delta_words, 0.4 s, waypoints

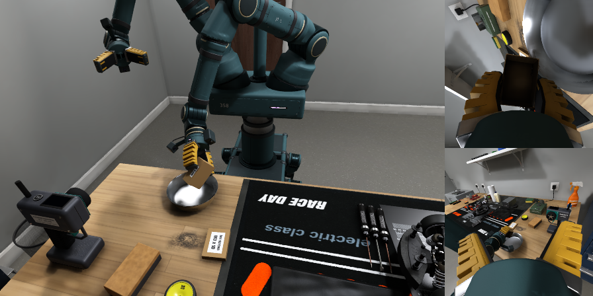R -297 180 723, 37 15 -91, -93 0 -38, 87. L -91 426 532, 11 41 -91, 47 78 41, 49. Camera 525, -4 56 83, 100 6 0

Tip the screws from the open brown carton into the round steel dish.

R right 0 L left 9 away 7 tipnear 10 cw 4 tipright 12 close 4
